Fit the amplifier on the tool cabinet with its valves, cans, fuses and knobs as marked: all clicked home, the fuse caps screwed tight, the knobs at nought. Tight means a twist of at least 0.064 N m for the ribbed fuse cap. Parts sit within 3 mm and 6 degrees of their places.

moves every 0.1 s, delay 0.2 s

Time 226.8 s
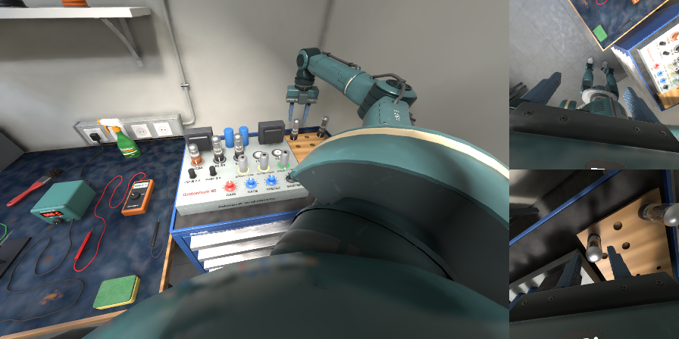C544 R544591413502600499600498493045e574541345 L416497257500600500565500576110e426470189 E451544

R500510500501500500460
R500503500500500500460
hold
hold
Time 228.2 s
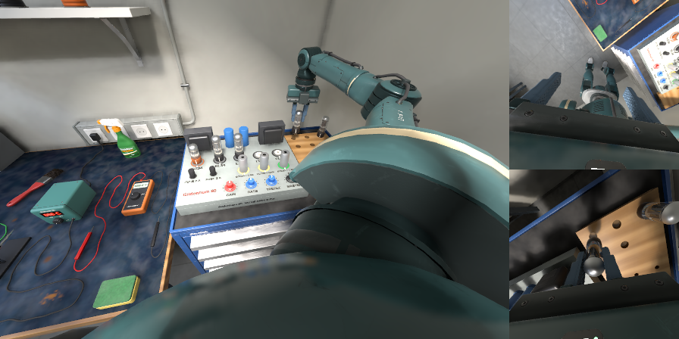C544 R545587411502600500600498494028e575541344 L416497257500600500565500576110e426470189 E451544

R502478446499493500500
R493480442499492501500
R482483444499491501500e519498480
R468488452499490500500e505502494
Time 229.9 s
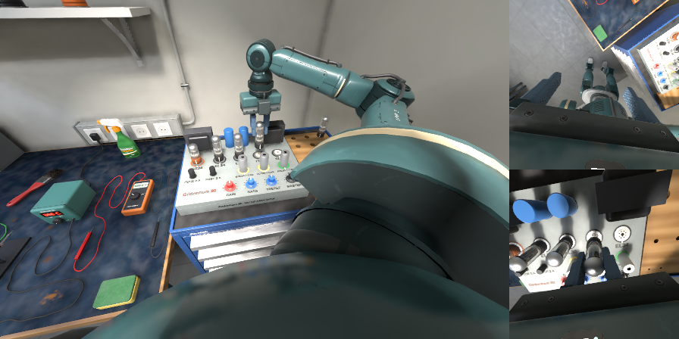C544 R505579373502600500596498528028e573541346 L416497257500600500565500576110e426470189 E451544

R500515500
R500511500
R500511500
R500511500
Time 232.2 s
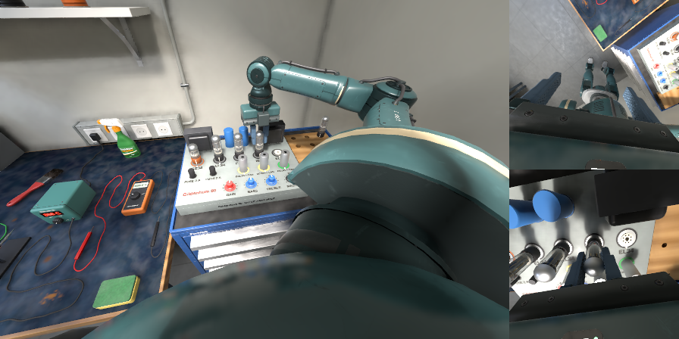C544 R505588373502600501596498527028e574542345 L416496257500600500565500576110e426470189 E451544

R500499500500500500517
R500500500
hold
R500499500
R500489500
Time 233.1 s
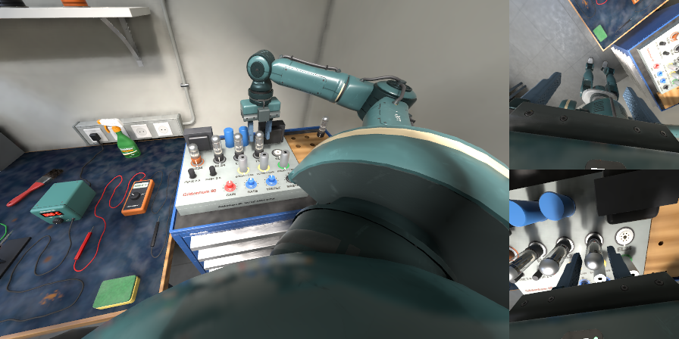C544 R505585373502600501596498527045e574541345 L416497257500600500565500576110e426470189 E451544

R514487521499504500500
R525494533500508500500
R534499541500511499500
R541503543500512500500
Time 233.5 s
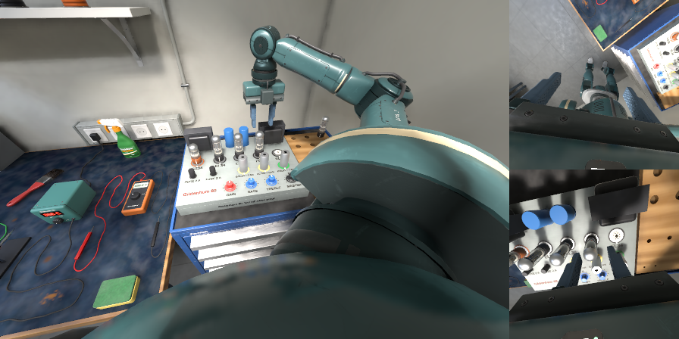C544 R508573378502600500597498524045e572541346 L416497257500600500565500576110e426470189 E451544

R544506541500512500500
R548507539501513500500
R550508536501513499500
R552509533501512499500
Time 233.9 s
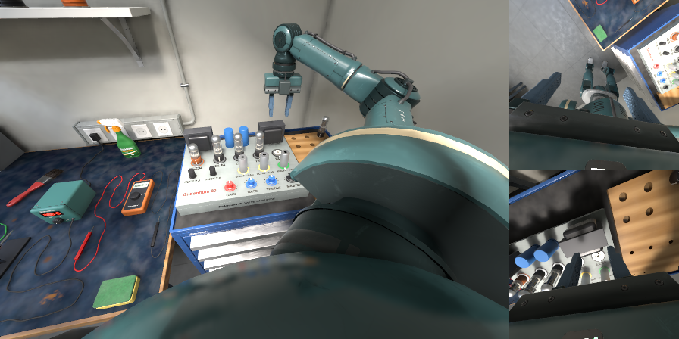C544 R525574396502600499600498507045e575540345 L416497257500600500565500576110e426470189 E451544

R553510530501512500500
R556510527501513500500
R557510523501513499500
R554510518500511499500
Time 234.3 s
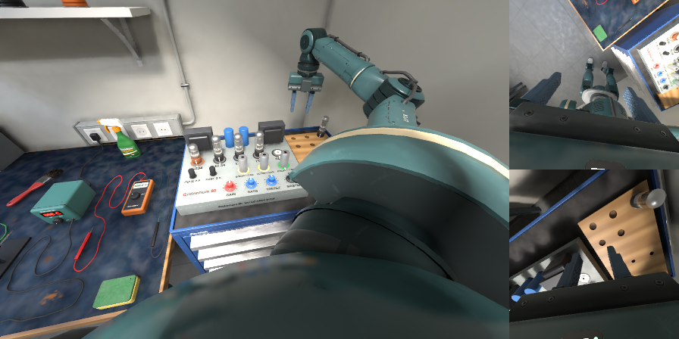C544 R547577410501600499599498488045e576540344 L416497257500600500565500576110e426470189 E451544

R547510514501509500500e494497504
R536509509501506499500
R525507504501503499500
R511504502
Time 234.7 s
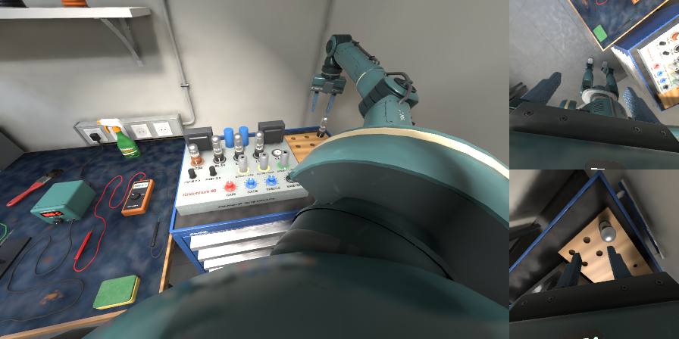C544 R567581418501600498596498473045e574540345 L416497257500600500565500576110e426470188 E451544

hold
hold
R500500500
R500502500e497506502 Le502506503
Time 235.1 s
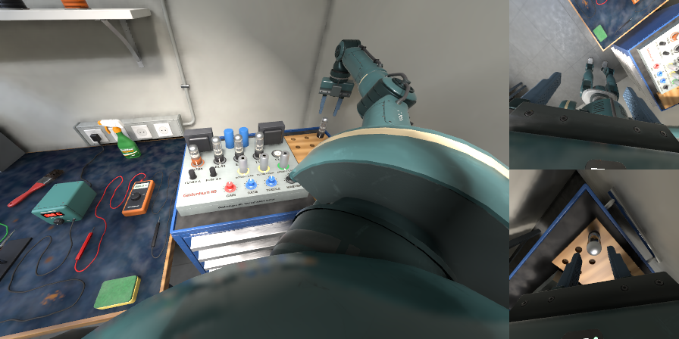C544 R576584420501600499595499469045e573540346 L416498257500600500565500576110e426470188 E451544

R500510500e498508501
R500518501e501507499
R501523500e504504498
R500524500e504504498
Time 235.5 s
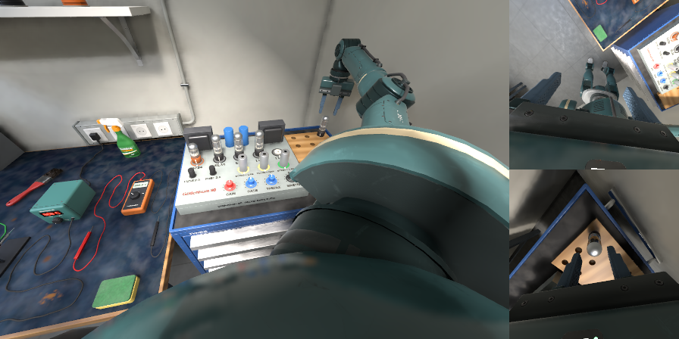C544 R576584420502600499595498469045e573541346 L416496257500600500565500576110e426470189 E451544

R500522500500500500500e502503500
R500518500
R500510500
R500503500
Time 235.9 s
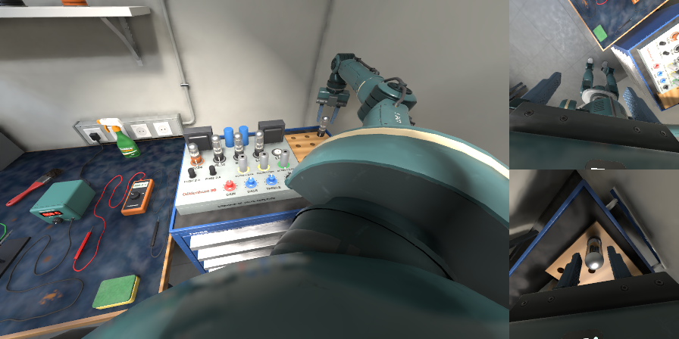C544 R576595420501600499595498469045e574543345 L416496257500600500565500576110e426470189 E451544

hold
R500500500500500500460
R500500500500500500460
R500500500500500500461
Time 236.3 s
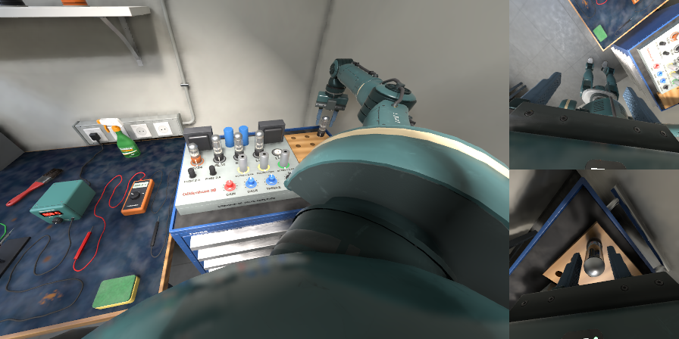C544 R576597420501600499595498469045e575543345 L416496257500600500565500576110e426470189 E451544

hold
hold
hold
hold
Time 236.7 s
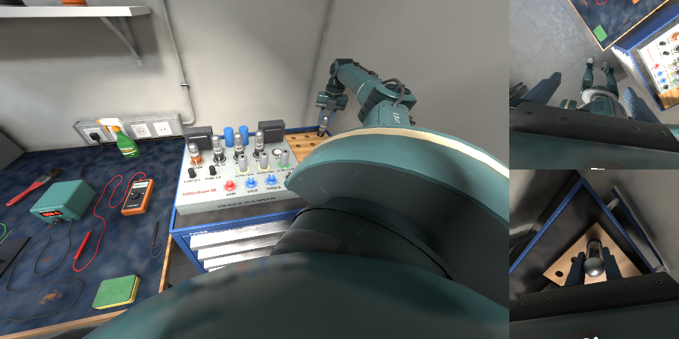C544 R576597420501600499595498469028e575543345 L416496257500600500565500576110e426470189 E451544

hold
R500491500
R500481500
R500476499
R499476496
R495479488500497500500
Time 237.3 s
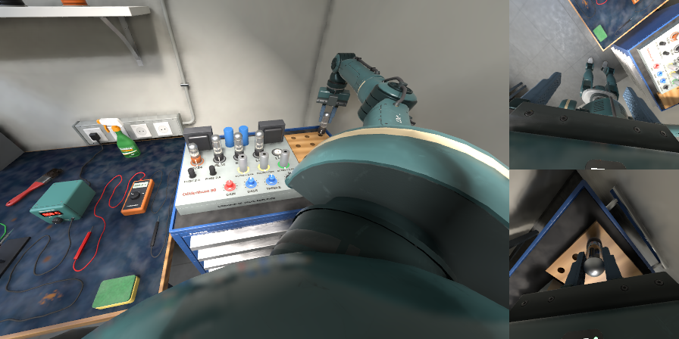C544 R576592420501600499595498469028e574542345 L416496257500600500565500576110e426470189 E451544

R489483477500493500500
R481486465500489500500
R473489457499485500500e533482470
R466491454498483500500e526487472
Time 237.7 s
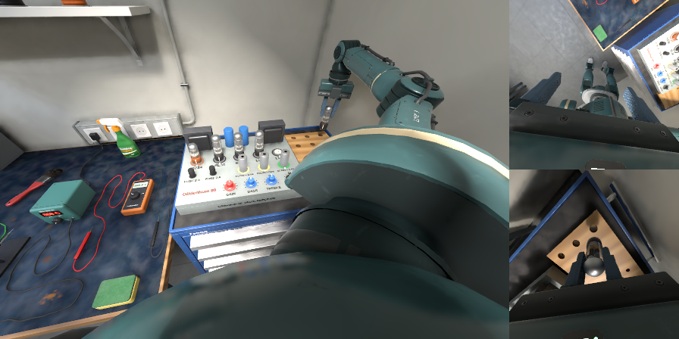C544 R573584412502600500597498475028e581539340 L416496257500600500565500576110e426470189 E451544

R460493455499483501500
R456495459499483501500
R453495463499482501500
R449495468499482501500
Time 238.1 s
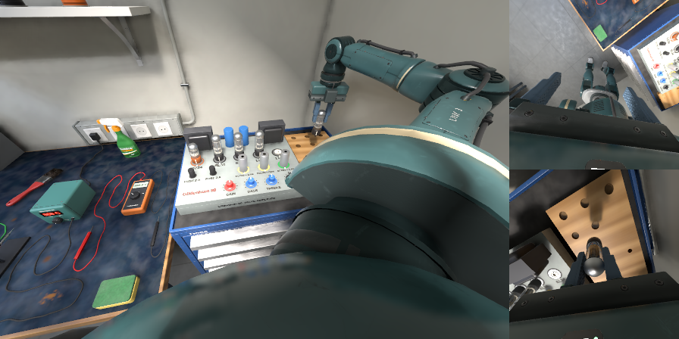C544 R558580393503600500600497500028e593532329 L416496257500600500565500576110e426470189 E451544

R447497473499483500500
R449498479499484500500
R454500485500487500500
R463501491500491501500
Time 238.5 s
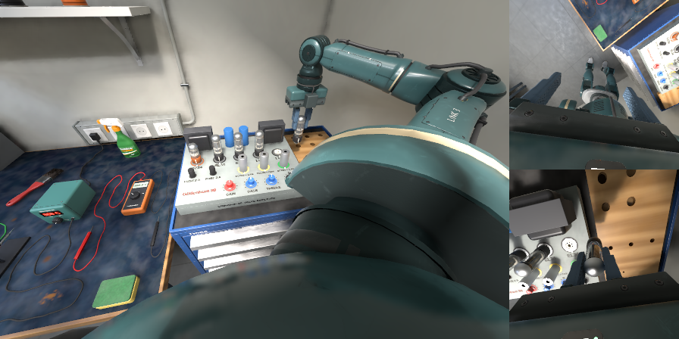C544 R537578380503600500597497526028e593532330 L416496257500600500565500576110e426470189 E451544

R475502495500495501500
R488502498
hold
hold
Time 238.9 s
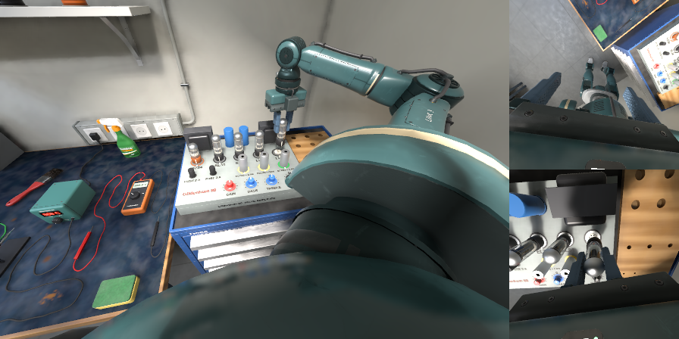C544 R523579376502600500593498537028e586536337 L416496257500600500565500576110e427470189 E451544

R500507501
R499515501500501500500
R500515500
R500511500
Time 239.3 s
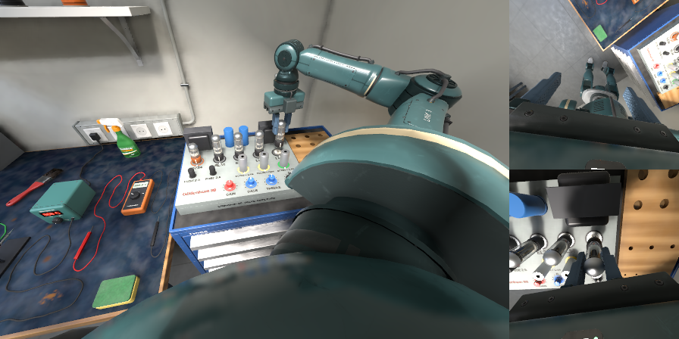C544 R523581376502600500593498537028e585536337 L416496257500600500565500576110e426470189 E451544

R500510500
R500511500
R500509500
R500503500
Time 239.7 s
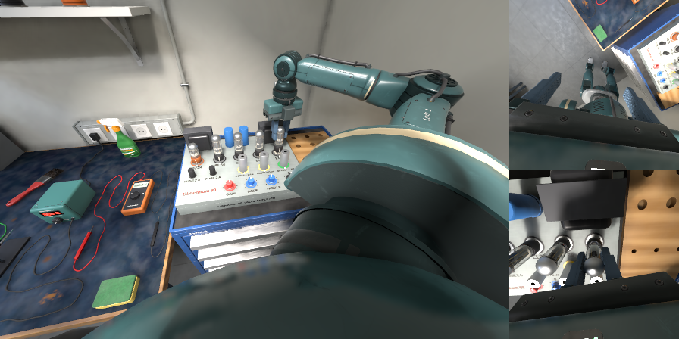C544 R523586376502600500593498536028e586536337 L416496257500600500565500576110e426470189 E451544

hold
hold
R500504500
R500507500
R500509500
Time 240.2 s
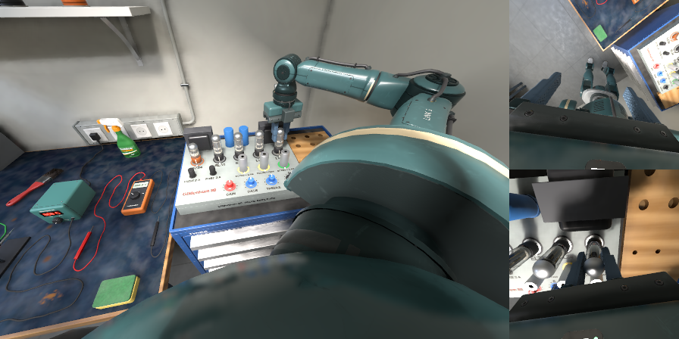C544 R523587376502600500593498536028e586536337 L416496257500600500565500576110e426470189 E451544

R500512500
R500514501
R500515501
hold
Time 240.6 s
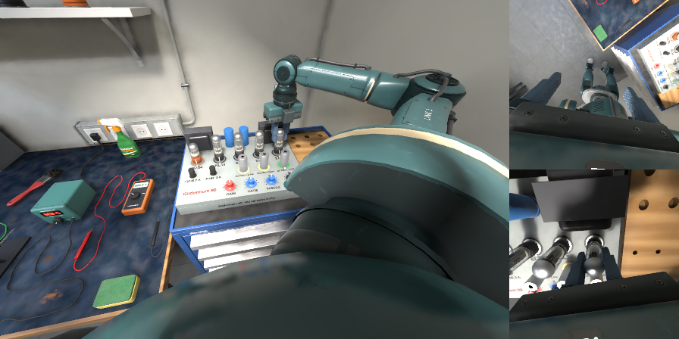C544 R523588377502600501593498536028e586536337 L416496257500600500565500576110e426470190 E451544

R500514501
R500510501
R500505501
R500502501
R500499501
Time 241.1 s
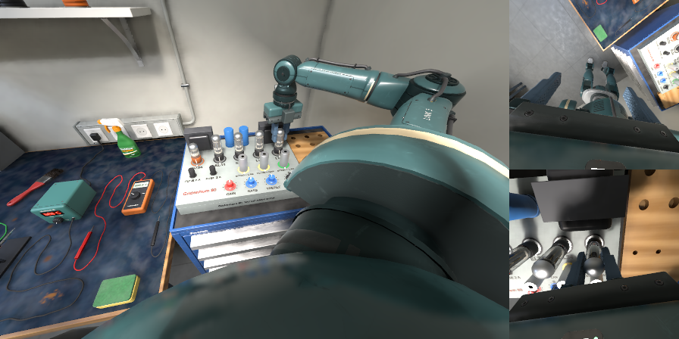C544 R523588377502600501593498536028e586536337 L416496257500600500565500576110e426470190 E451544

hold
hold
hold
R500499501499500499518
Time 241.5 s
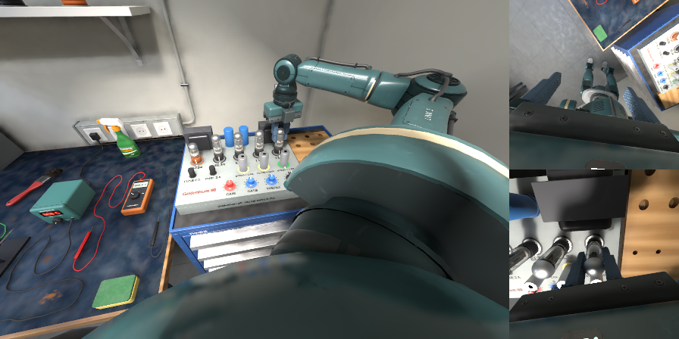C544 R523588376502600501593498536028e586536336 L416496257500600500565500576110e426470189 E451544

R500500501
hold
R499498500499500500500
R500487499
R500476499
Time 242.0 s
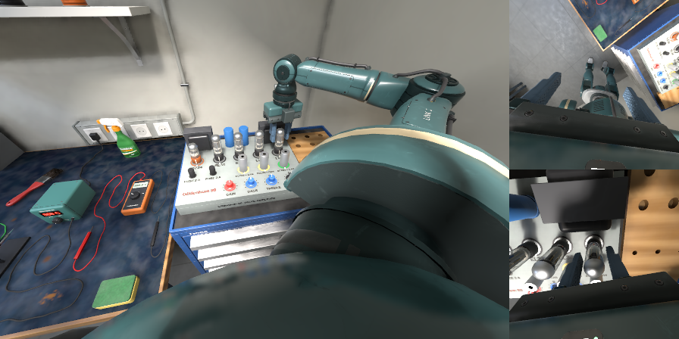C544 R523588376502600500593498536042e586536337 L416496257500600500565500576110e426470189 E451544

R500471499
R503471498
R512479489500495500500
R523487479500490500514e522491479
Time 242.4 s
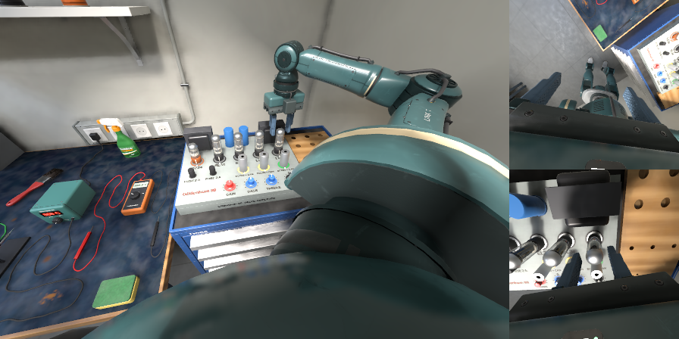C544 R523581376502600500593498536046e585536337 L416496257500600500565500576110e426470189 E451544

R538491475500484500500
R550493475500479500500
R557495482499477499500
R560496493499477500500
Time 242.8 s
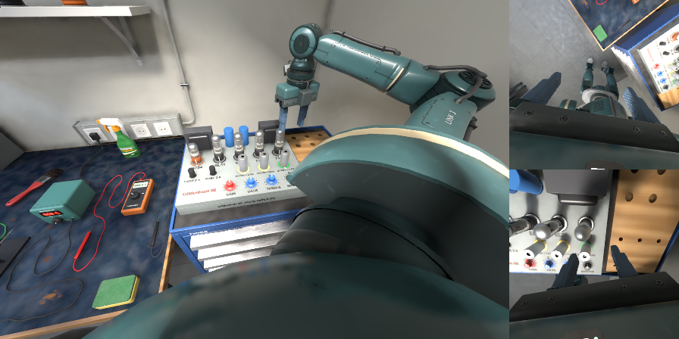C544 R533572369502600500587498549060e594532329 L416496257500600500565500576110e426470189 E451544

R558497505500478500500e517499466
R550499512500481500500
R537502514500487499500
R524503512500493499500
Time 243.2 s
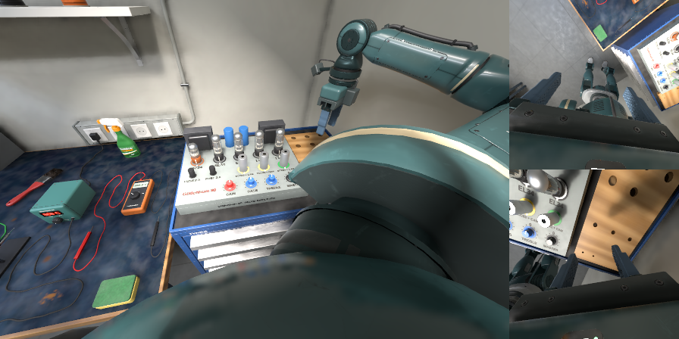C544 R555570365502600499569500572060e605528309 L416496257500600500565500576110e426470189 E451544

R511502507500497499500
hold
hold
hold
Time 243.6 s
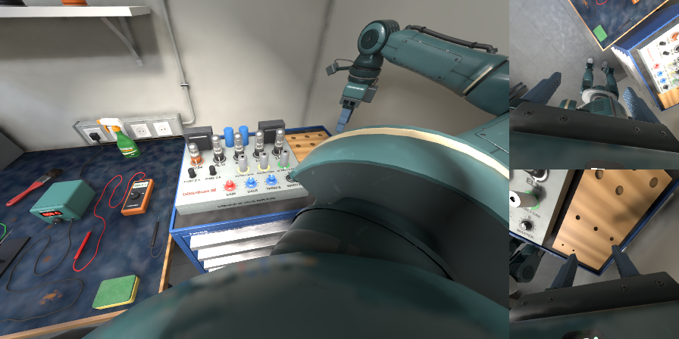C544 R569570370501600499556500583060e606528307 L416496257500600500565500576110e426470189 E451544

hold
R491500496500505500477
R481502490500511500500
R470507484500517500500
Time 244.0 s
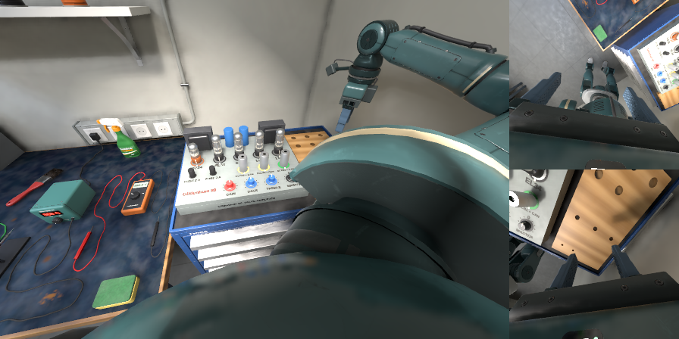C544 R569570370502600499556500583060e606528307 L416496257500600500565500576110e426470189 E451544

R462512480500523500500
R457516477500526500500
R454518475500527500500e494502514
R453519474500528501500e492504518
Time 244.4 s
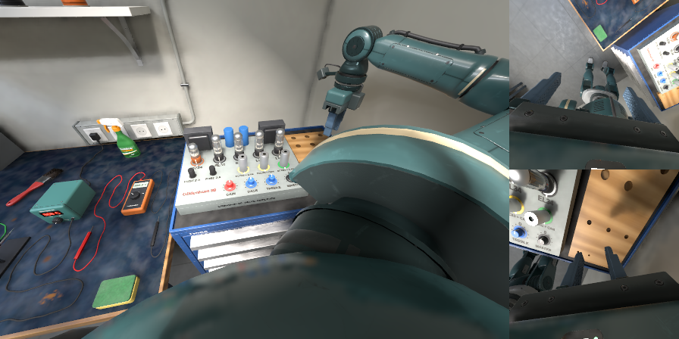C544 R560573365502600499571499571037e606527308 L416496257500600500565500576110e426470189 E451544

R453520475500528501500e489505523
R453521475500528501500
R454520476500527501500
R459519478500525500500
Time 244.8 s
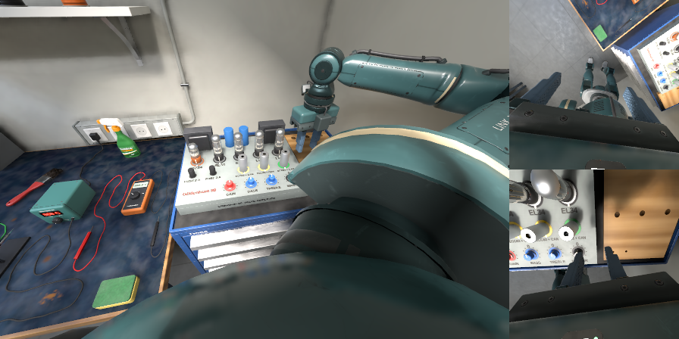C544 R537582352503600500595498532037e602528316 L416496257500600500565500576110e426470189 E451544

R464517480499522500500
R474514486499515501500
R484511491500508501500
R492506495
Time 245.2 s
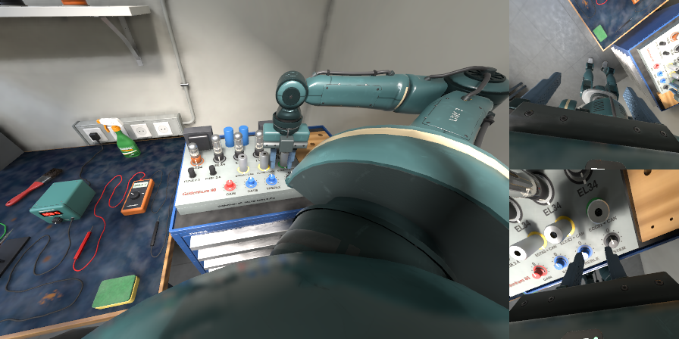C544 R519590342503600500600497496037e592533330 L416496257500600500565500576110e427470189 E451544

hold
hold
hold
R500507501
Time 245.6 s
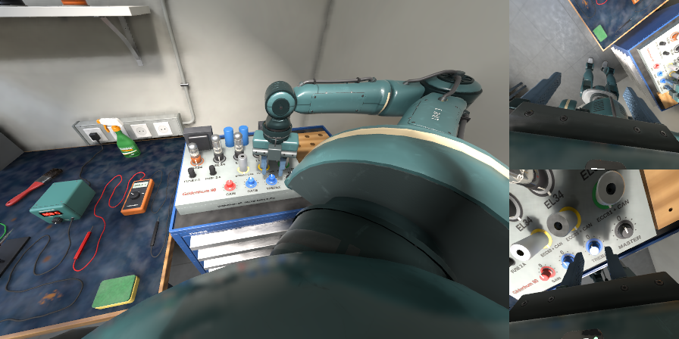C544 R515593340502600500599498488037e589535334 L416496257500600500565500576110e426470189 E451544

R500515501
R500516500
R500513500
R500508500
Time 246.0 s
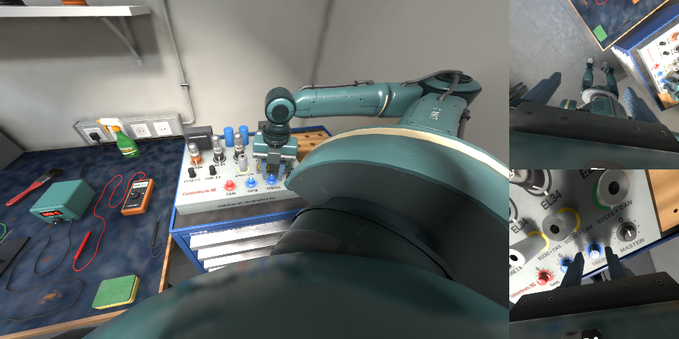C544 R515597340502600500599498489037e589535334 L416496257500600500565500576110e426470189 E451544

hold
hold
R500499500500500500463
hold
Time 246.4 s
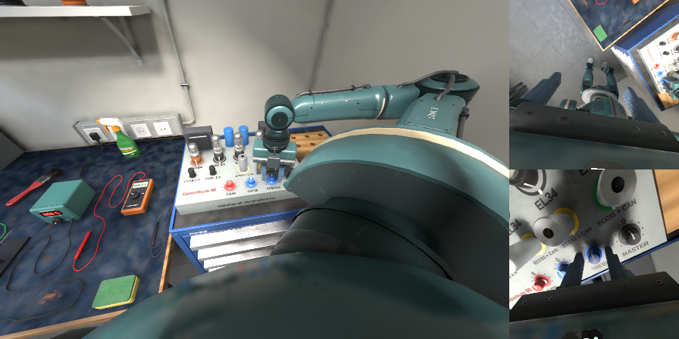C544 R515600340502600500599498489037e589535334 L416496257500600500565500576110e426470189 E451544

R500500500
hold
hold
hold
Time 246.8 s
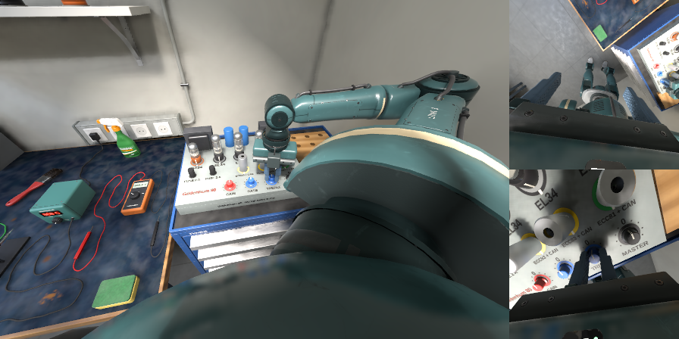C544 R515599340502600500599498489019e589535334 L416496257500600500565500576110e426470189 E451544

hold
R500500500500497500500
R500500500500494500500
R500500500500493500500
R500500500500493500500
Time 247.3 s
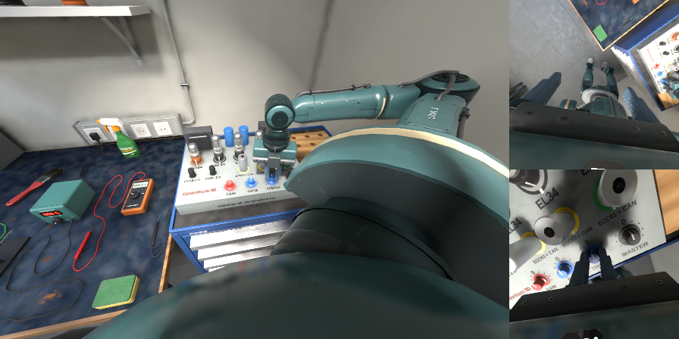C544 R515599340502600500600498491018e589535334 L416496257500600500565500576110e426470189 E451544

hold
hold
R500503500
R500506500
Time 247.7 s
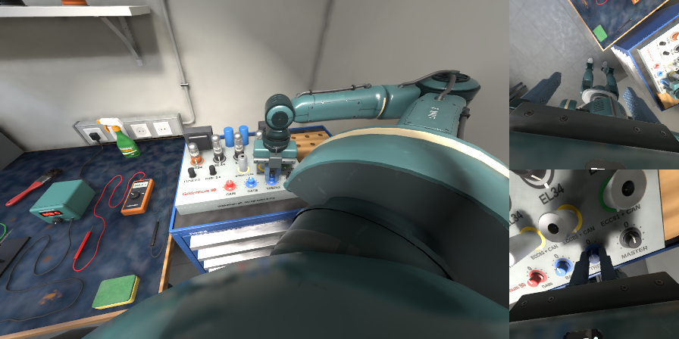C544 R515599340501600500600499499018e589535334 L416496257500600500565500576110e426470189 E451544

R500509500
R500512500
R500514500
R500515500
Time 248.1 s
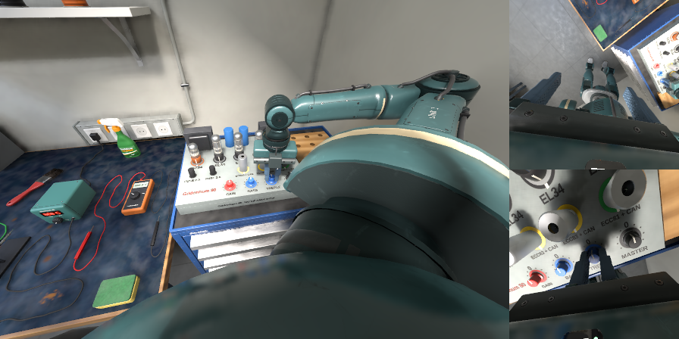C544 R515600340501600500600499499018e589535334 L416496257500600500565500576110e426470190 E451544

R500515500
R500514500
R500510500
R500505500
R500502500
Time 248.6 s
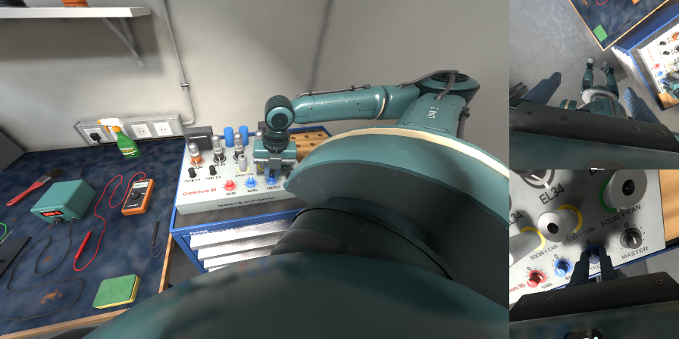C544 R515600341501600501600499499018e589535335 L416496257500600500565500576110e426470190 E451544

R500499500
hold
hold
hold
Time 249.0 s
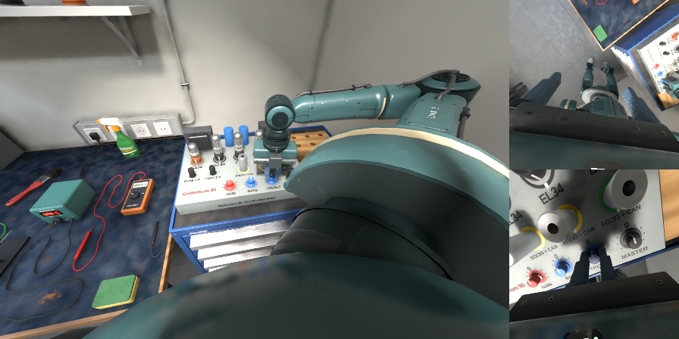C544 R515599340501600500600499499018e589534334 L416496257500600500565500576110e426470189 E451544

hold
hold
R500498500
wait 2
R500498501500500500519
R500499501
hold
R500499499
